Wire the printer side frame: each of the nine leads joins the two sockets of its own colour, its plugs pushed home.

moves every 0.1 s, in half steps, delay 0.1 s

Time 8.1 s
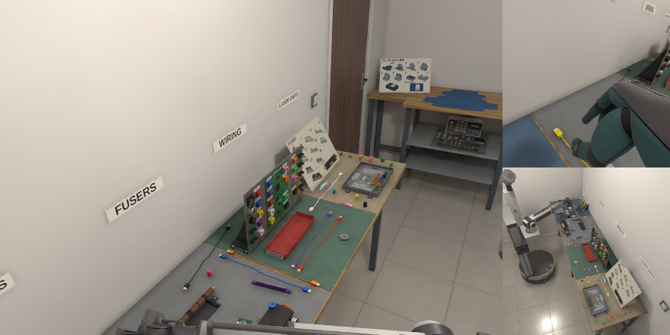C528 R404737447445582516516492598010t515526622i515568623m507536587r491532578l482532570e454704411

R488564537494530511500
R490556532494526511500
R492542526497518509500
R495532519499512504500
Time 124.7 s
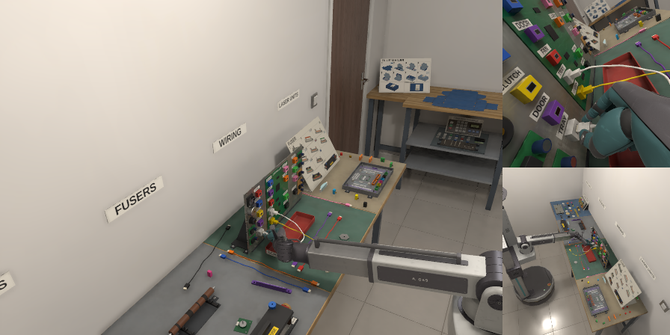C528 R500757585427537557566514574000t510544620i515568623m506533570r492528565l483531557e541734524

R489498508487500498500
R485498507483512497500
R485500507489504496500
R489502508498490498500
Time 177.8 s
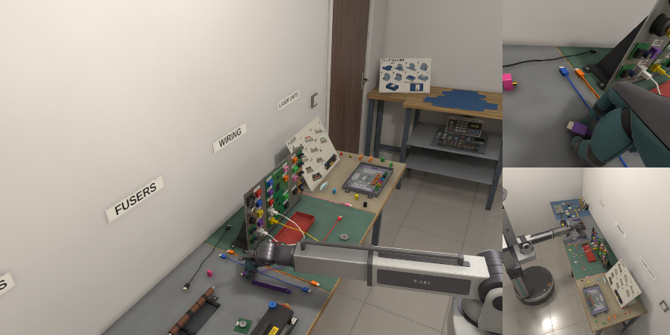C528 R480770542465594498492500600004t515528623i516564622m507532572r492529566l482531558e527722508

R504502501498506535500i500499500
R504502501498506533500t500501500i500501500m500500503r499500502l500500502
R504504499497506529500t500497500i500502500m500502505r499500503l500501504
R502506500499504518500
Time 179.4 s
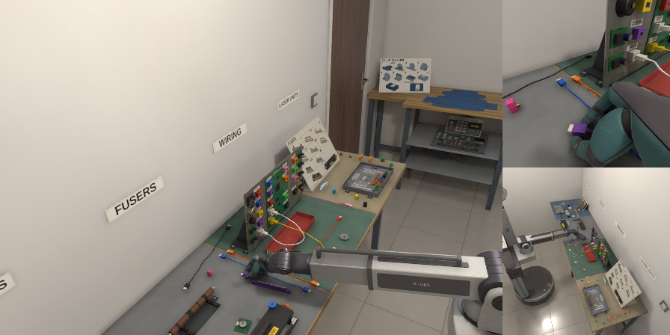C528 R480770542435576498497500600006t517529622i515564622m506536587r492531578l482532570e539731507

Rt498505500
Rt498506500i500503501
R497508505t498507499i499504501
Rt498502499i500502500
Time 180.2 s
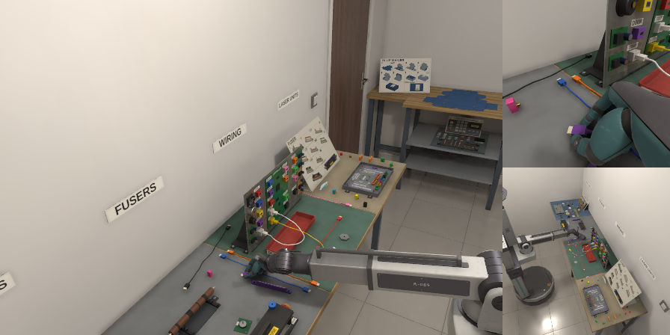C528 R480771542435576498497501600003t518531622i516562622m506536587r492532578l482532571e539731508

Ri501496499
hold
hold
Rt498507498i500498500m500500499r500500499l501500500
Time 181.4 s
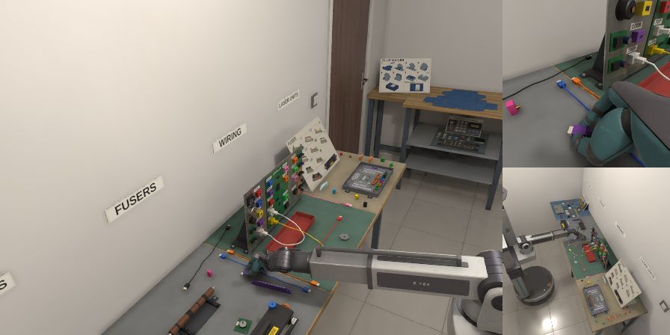C528 R480767542436577498498500600000t517533621i516559622m506533579r492530571l483530562e540726508

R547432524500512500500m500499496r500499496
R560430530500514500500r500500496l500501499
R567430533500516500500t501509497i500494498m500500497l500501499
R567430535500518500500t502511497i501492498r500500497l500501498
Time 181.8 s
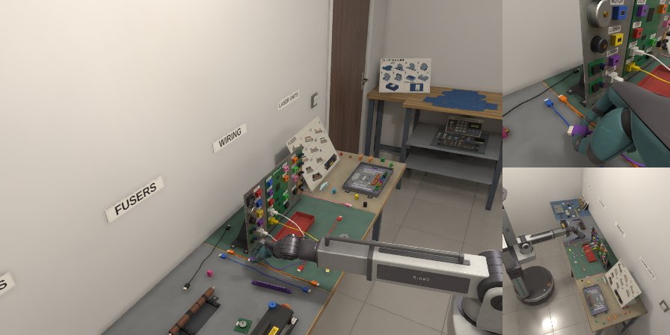C528 R492752548436577504507500600000t516532622i517559622m506532574r492529567l483530559e549714509

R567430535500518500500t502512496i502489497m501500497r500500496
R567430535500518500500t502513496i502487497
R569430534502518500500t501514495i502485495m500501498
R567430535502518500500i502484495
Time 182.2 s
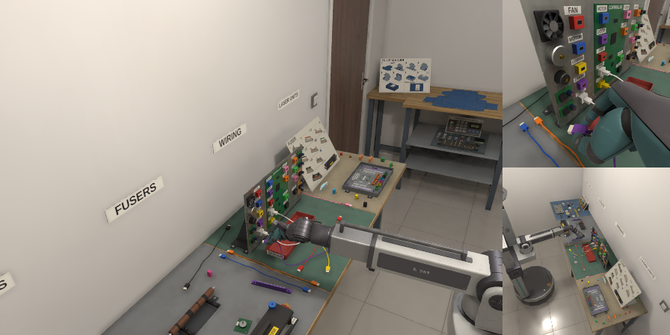C528 R507736555437576513520500598000t517534622i516560622m507532571r492529564l483531557e560701512

R567430535500518500500t501515494
R567430535500518500500m500500499
R567428535500518500500
R567428535500518498500
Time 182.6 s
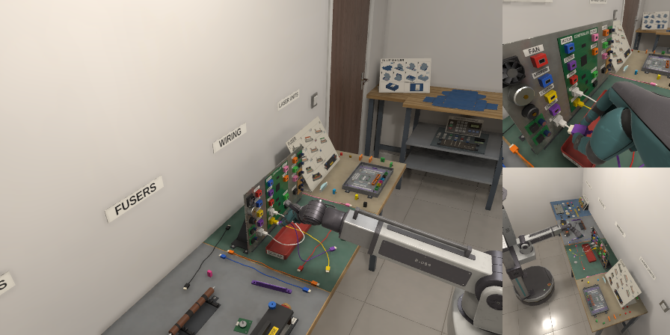C528 R522721563439576521533500594000t517534621i516560622m507533570r492529564l483531557e569688514

R565430535500518498500
R565430535500518500500
R565430535502518500500
R565430535502518500500
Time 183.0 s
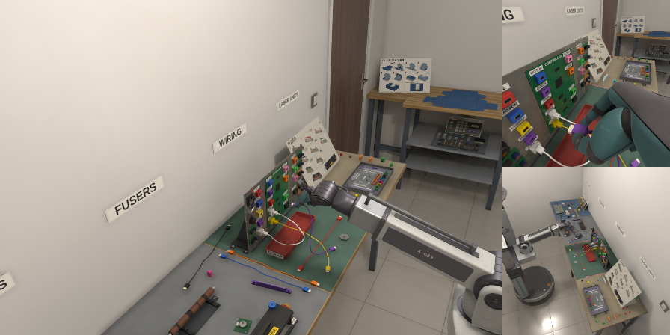C528 R535707569442577527543501590000t517534621i516560622m507533570r492529564l483531557e575678517

R565430535500518500500
R565430535500518500500
R563430533502518500500
R558432530502516500500
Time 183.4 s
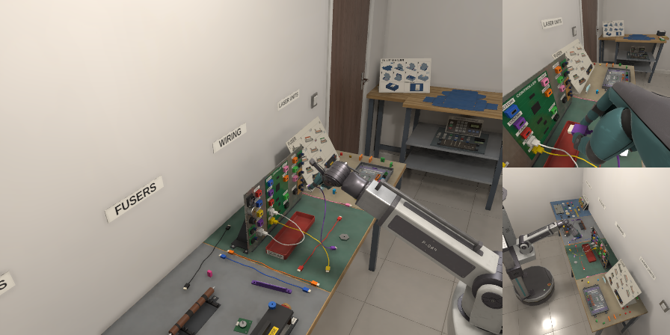C528 R552690577447577536556500583000t517534621i516560622m507533570r492529564l483531557e585663522

R541430525500512498500
R523430514500508498500
R507434507
R498440498500502500500t502512496i502488497l501500500
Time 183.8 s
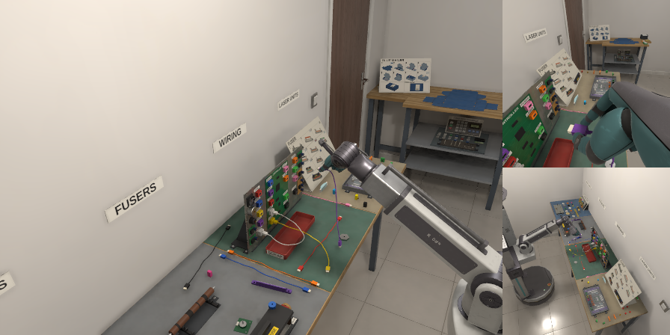C528 R561674581450577540562500578000t517534621i516560622m507533570r492529564l483531557e587650525

R477454476500510500500t501507498i501493498
R458468449502520500500t501505499i501494499m500500501l501500501
R444484429502528500500t501508497i501493498r499500499
R438498418500532500500t501510497i501491498
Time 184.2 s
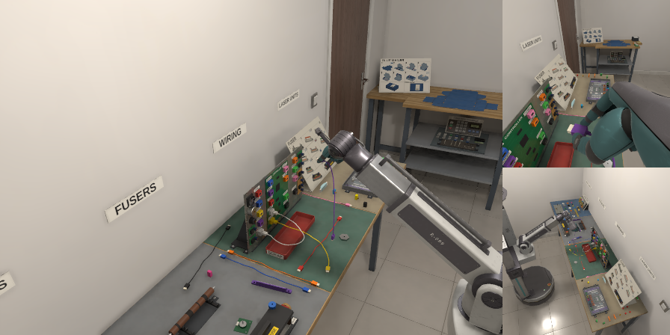C528 R555665574454577545570500571000t518533622i516559622m507533570r493529564l483531557e576643517

R436504416500532500500t501512496i502490497
R437504422500530500500t501513495i502487496m500500499
R443502431498526500500t501514495i502486496
R451506440498522500500t501515494i502485495
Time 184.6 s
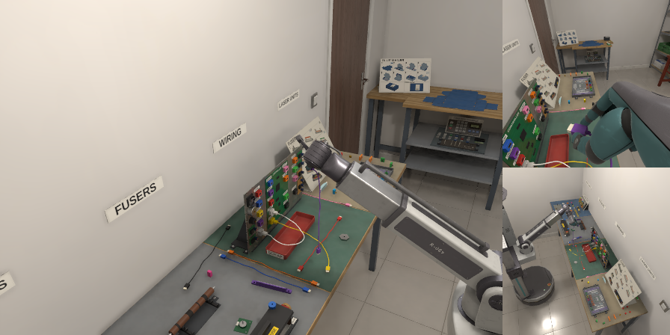C528 R543665557466576555585500553000t518534622i516559622m507533570r492529564l483531557e556642504

R461516452500518500500
R471524465500514500500
R484530480498508500500t500512496i502488497
R493530495t500507498i501493499l501500500
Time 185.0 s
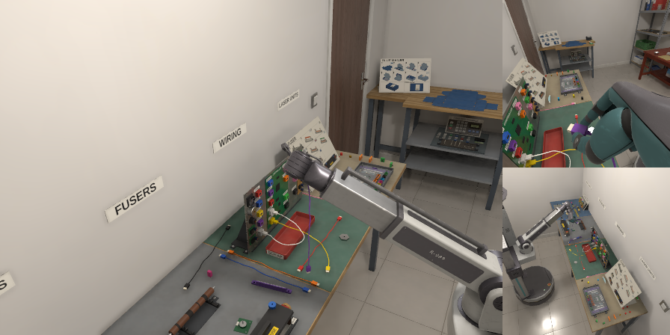C528 R536668548472576559590500543000t518534622i516559622m507533570r492529564l483531557e547644498

R498524502t500505499i501494499m500500501l500500501
R498516502t500506498
Rm500500502r500501500l501500502
hold
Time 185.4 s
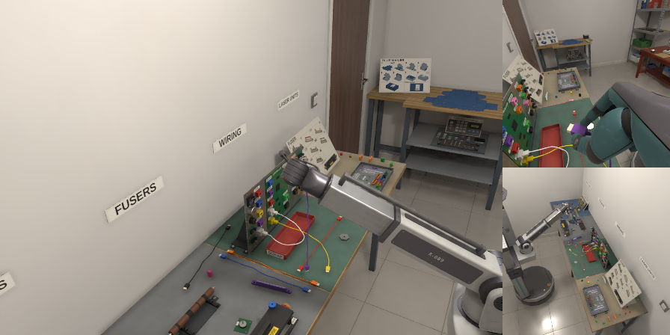C528 R535673547473576559591500542000t518533622i516559622m507533571r492529564l482531557e546648498

R500500502
hold
hold
hold
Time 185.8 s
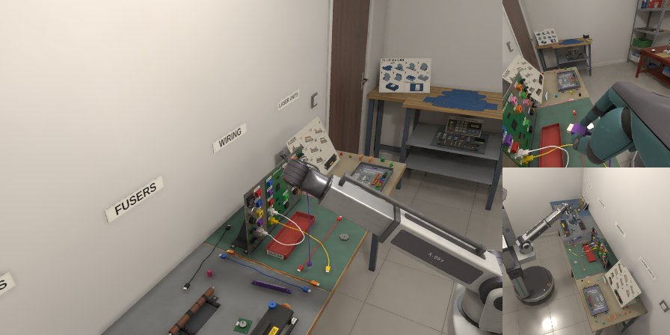C528 R536673547473577558591500542000t518533622i516559622m507533572r492529565l483531558e547648498

hold
hold
hold
hold
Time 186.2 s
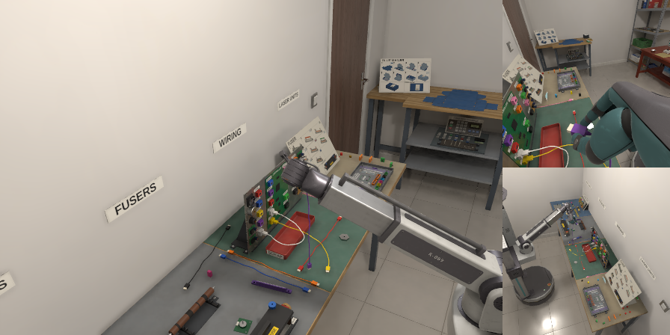C528 R536673547473577558591500542000t518533622i516559622m507533572r492529565l483531558e547648498

hold
hold
hold
hold
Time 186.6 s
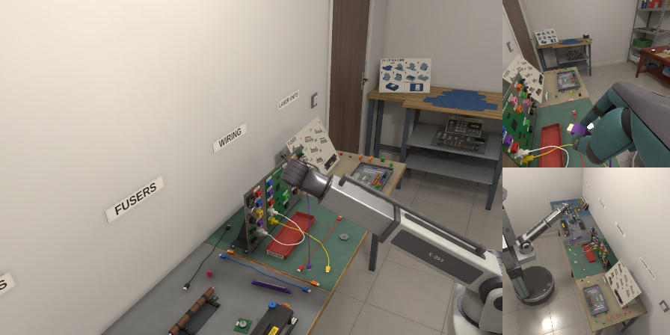C528 R536673547473577558591500542000t518533622i516559622m507533572r492529565l483531558e547648498

hold
hold
hold
hold
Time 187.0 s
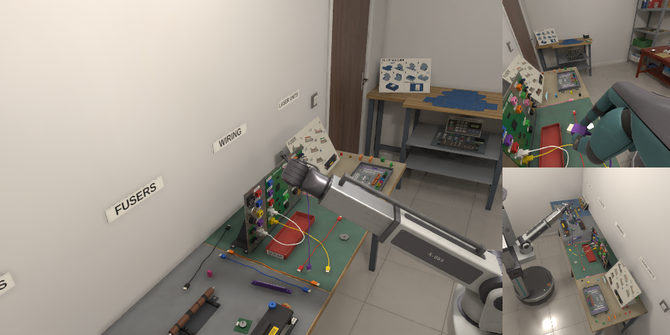C528 R536673547473577558591500542000t518533622i516559622m507533572r492529565l483531558e547648498

hold
hold
hold
hold
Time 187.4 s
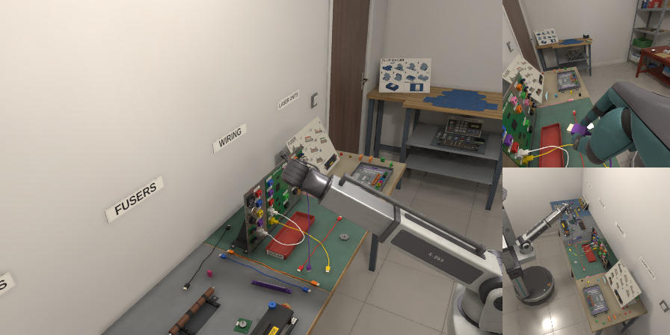C528 R536673547473577558591500542000t518533622i516559622m507533572r492529565l483531558e547648498

hold
hold
hold
hold
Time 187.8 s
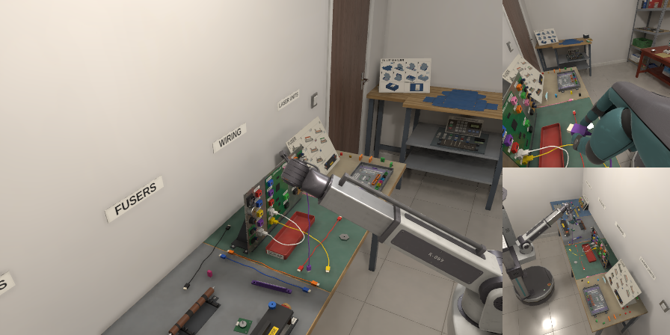C528 R536673547473577558591500542000t518533622i516559622m507533572r492529565l483531558e547648498

R499508508
R501514514t501508497i501494498
R501516516t501509497i501493498m500500499r499500498
R501516514t500510497i501491497l501500500
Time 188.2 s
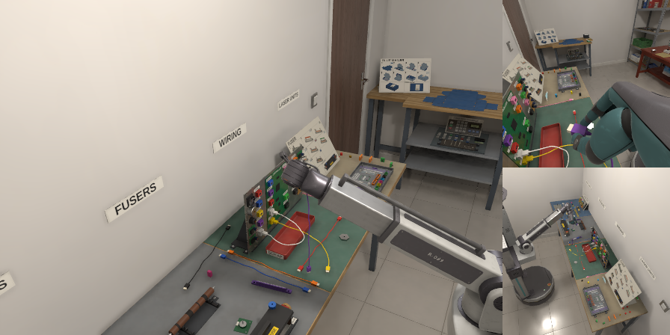C528 R536674548473577558591500542000t518533622i516560622m507533572r492529565l483531558e547650499

R499518516i501490498
R498518521m500500499
R495516531r500500498
R493514542
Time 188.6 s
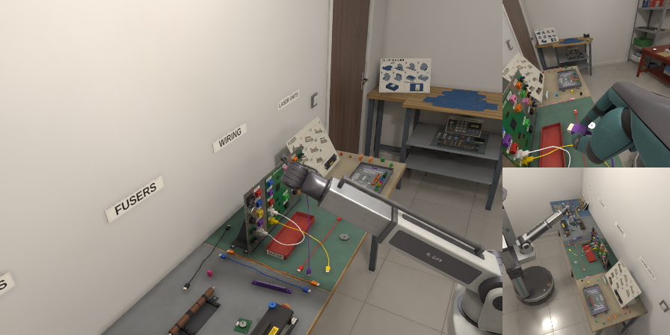C528 R536679552473577558591500542000t518533622i516559622m507533571r492529565l483531557e547654503

R490512546
R488512549
R488516555
R485522564
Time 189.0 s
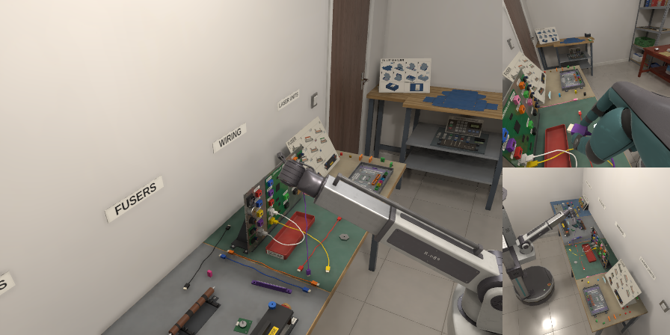C528 R534681562473577558591500542000t518533622i516559622m507533570r492529564l483531557e544656512

R482532570t501512496
R478544571500496500500t501514496i502488497
R474562558500488500500t501516495i502486496
R473578539500482500500t501518493i502484495
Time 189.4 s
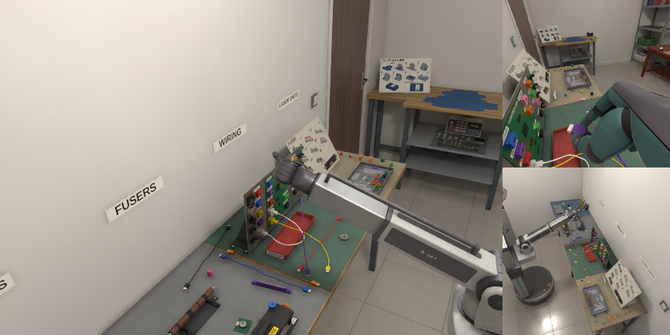C528 R529690577472577558590500544000t518533622i516559622m507533570r492529564l483531557e541664524

R469590520500476500500t502520492i503483494
R467598506500470500500t502523490i503481493
R465600500500468500500
R467600500500468500500t501521491
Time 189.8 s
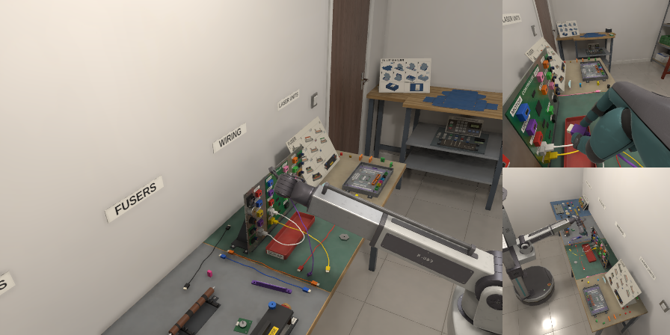C528 R522710581462577552580500560000t518534622i516559622m507533570r492529564l483531557e543682525

R465600500500468500500
R465600500500468500500
R465598500498468500500
R466590502498470502500
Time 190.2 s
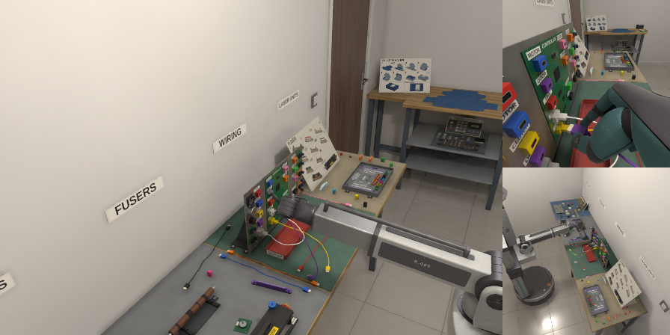C528 R515728581453577543567499575000t518534622i516559622m507533570r492529564l483531557e545696526

R463566509500480502500
R460540515500488500500
R464518517
R476508512t501518493i503483494m500500499
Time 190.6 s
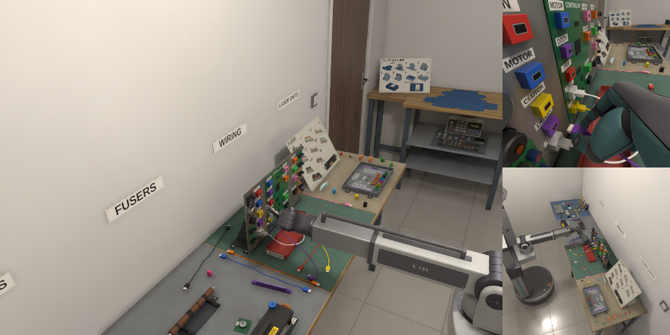C528 R506743583446577535554500584000t518534622i516559622m507533570r492529564l483531557e542708530

R489502508t500512496i502489497l500500499
Rt500510497i501491498
hold
Rl501500501
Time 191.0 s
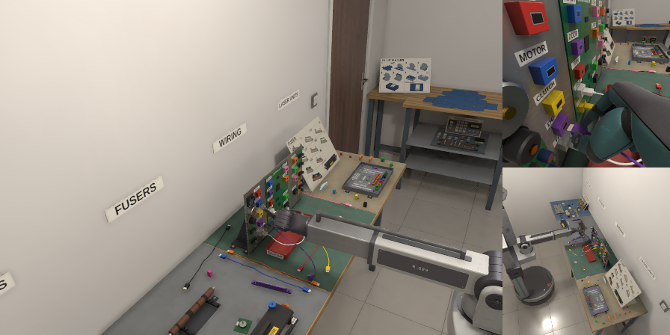C528 R504744584446577535554500584000t518534622i516560622m507533570r492529564l483531556e541709531

hold
R498500502502498502500
R496500503507494505500
R497500505509492506500
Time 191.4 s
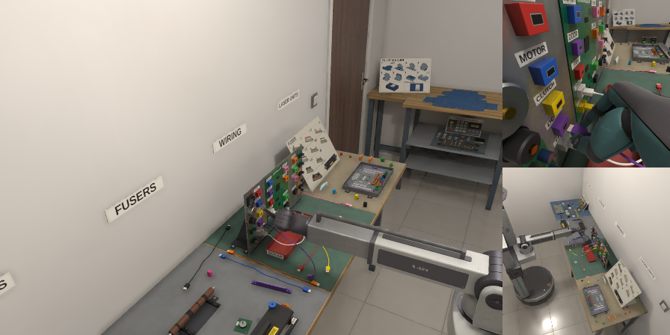C528 R504744584445576535553499585000t518533623i516559622m507533570r492529564l483531556e541709531

R497502507509492506500
R497502505
R496502503
R496500503
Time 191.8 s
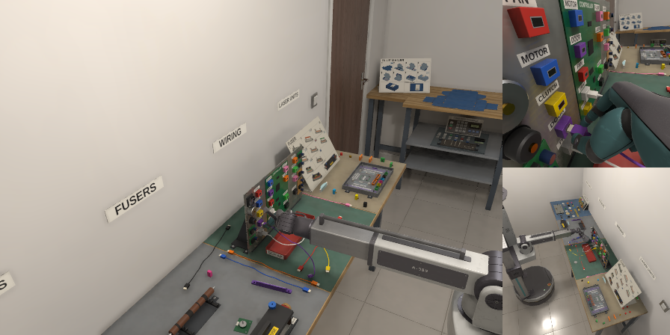C528 R503744585441572536549496587000t518533623i516559622m507533570r492529564l483531556e543712530

R496500503
R496500503502500498500
R496500503501498494500
R497500505500494498500t501513496
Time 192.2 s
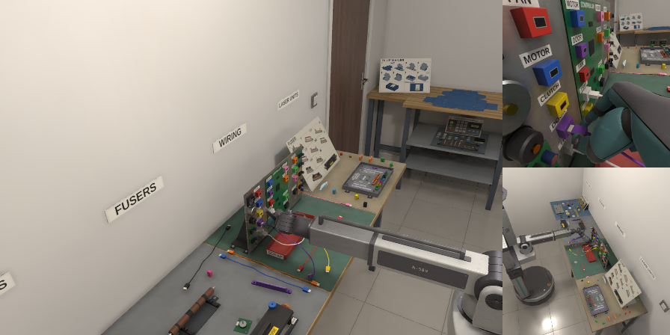C528 R502744586441572537549495587000t517533623i516559622m507533570r492529564l483531556e542711531

R499502504497492507500t502515495i502489497
R498506502497498515500t503517494i502487496
R498506500497506517500t503518493i503484495
R496504499500510510500t503515494i502486496
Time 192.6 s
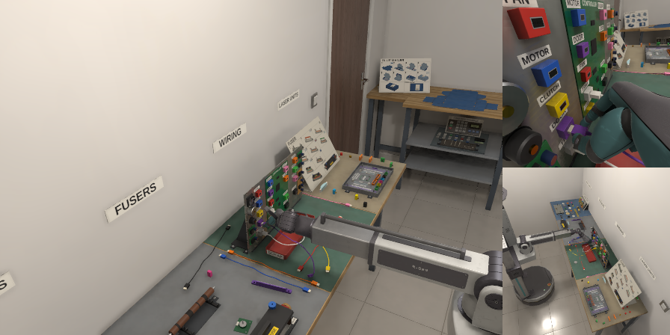C528 R502744586437570534546499589000t517534622i516560622m507533570r492529564l483531556e545712531

R494500499500510500500t503517493i503483495
R494498501502504489500t503518493i503481494
R494498503503496483500t503521491i503479493
R494500503503494493500
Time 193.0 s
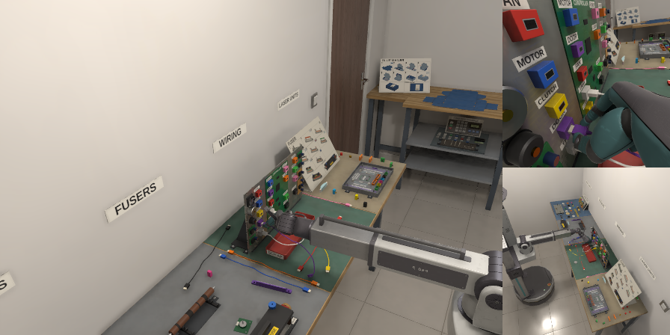C528 R502744586439570537551498586000t517534622i517559622m507533570r492529564l483531556e543712530

R496502503501498504500t504521491i504481493
R496504503499500506500
R496502503
Ri500478492
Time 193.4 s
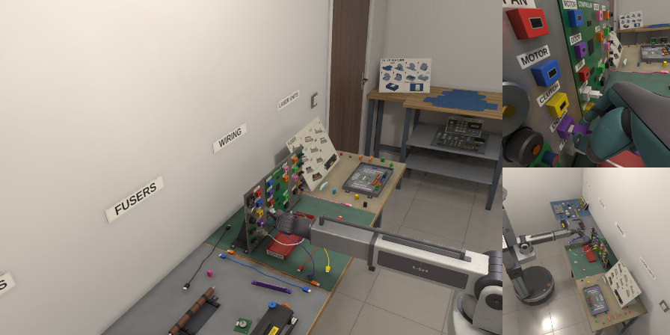C528 R502744586438570537549498587000t517535622i520560622m507533570r492529564l483531556e544712530

hold
Rt506519492i499477491
hold
Rt507519492i501479493
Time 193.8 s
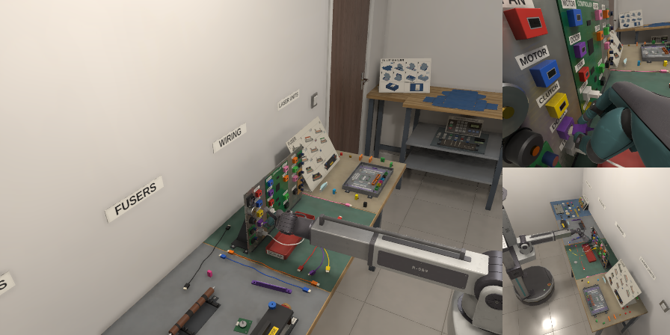C528 R502744586438570537549498587000t516535622i518560622m507533570r492529564l483531556e544712531

hold
hold
hold
Rt503521491i503482494
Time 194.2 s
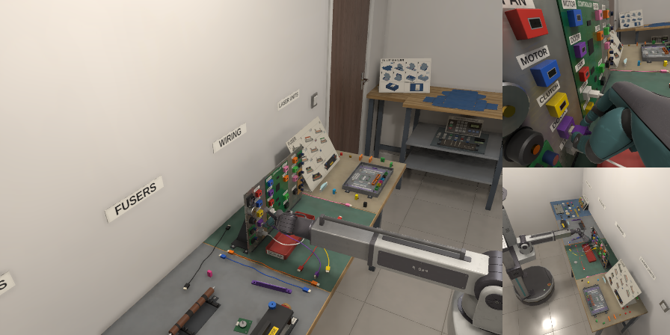C528 R502744586438570537549498587000t519534622i516559622m507533570r492529564l483531556e544712530

hold
hold
hold
hold
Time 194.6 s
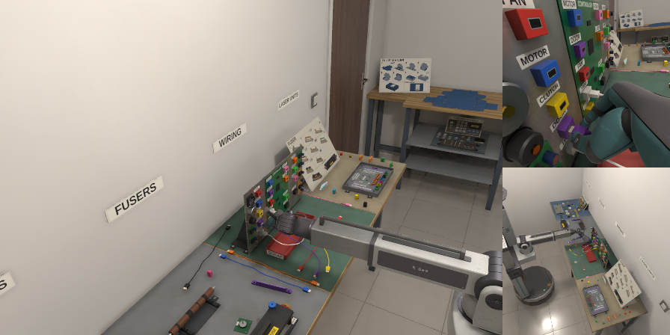C528 R502744586438570537549498587000t519534622i516559622m507533570r492529564l483531556e544712530

hold
hold
hold
hold
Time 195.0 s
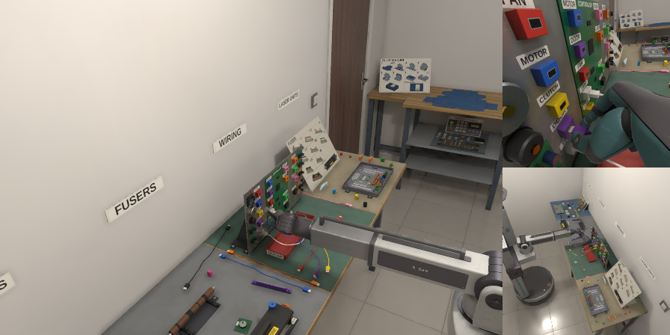C528 R502744586438570537549498587000t519534622i516559622m507533570r492529564l483531556e544712530

hold
hold
hold
hold
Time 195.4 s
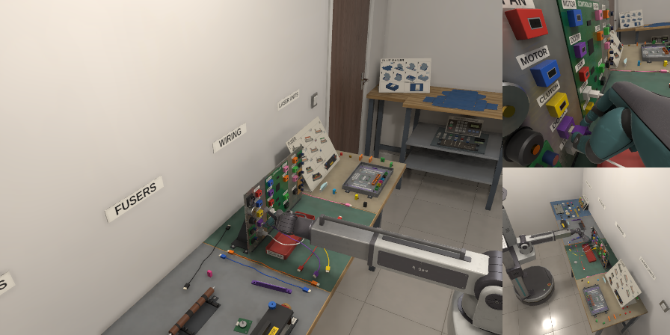C528 R502744586438570537549498587000t519534622i516559622m507533570r492529564l483531556e544712530

hold
hold
hold
hold
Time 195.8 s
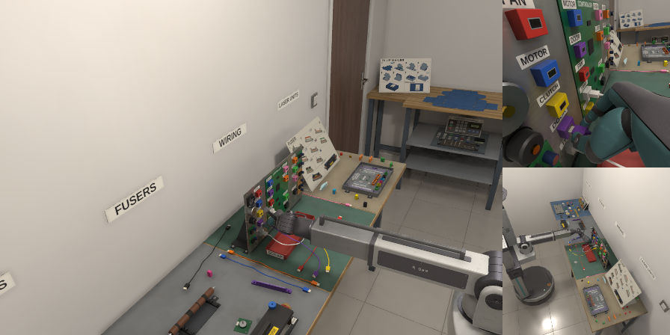C528 R502744586438570537549498587000t519534622i516559622m507533570r492529564l483531556e544712530

hold
hold
hold
hold
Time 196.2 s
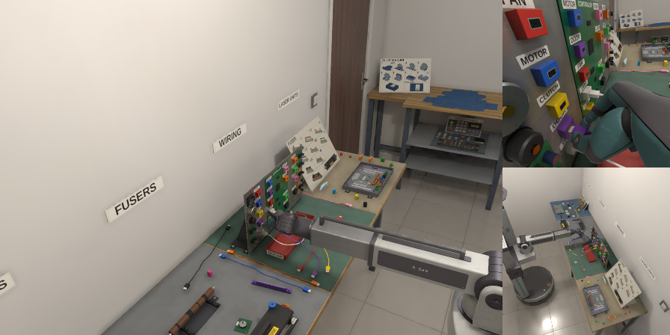C528 R502744586438570537549498587000t519534622i516559622m507533570r492529564l483531556e544712530

hold
R496502503497506507500t502522491
R498504502497514515500
R498504502495518517500
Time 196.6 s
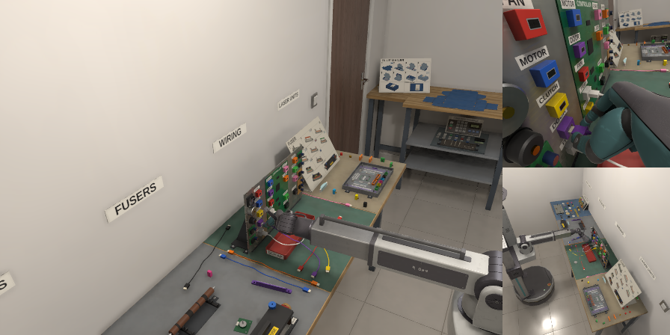C528 R502744586437568538552501586000t518534622i516559622m507533570r492529564l483531556e543713530

R498504500497518517500
R496504499505516515500
R496506499512512512500
R497504505505498507500
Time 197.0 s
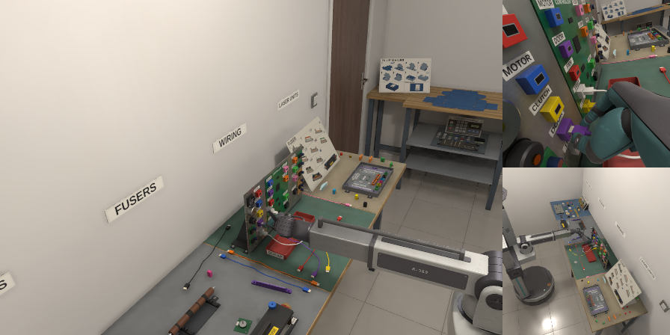C528 R502744585434561545560507579000t518534622i516559622m507533570r492529564l483531556e542715528

R497502509494488503500
R497498509485492497500
R495496505484502493500
R492498501495508493500
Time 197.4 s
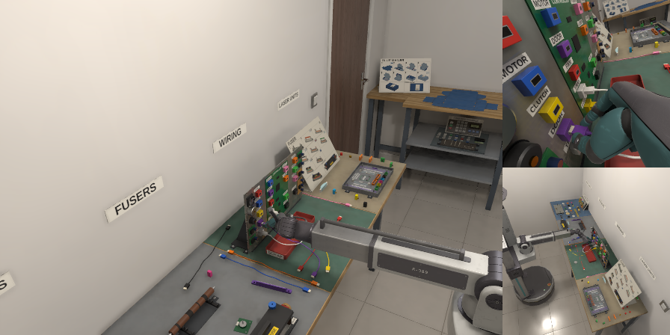C528 R502744586432562540558510581000t518534622i516559622m507533570r492529564l483531556e543713530

R492500501508508497500
R494502503509502503500
R494504503503496506500
hold
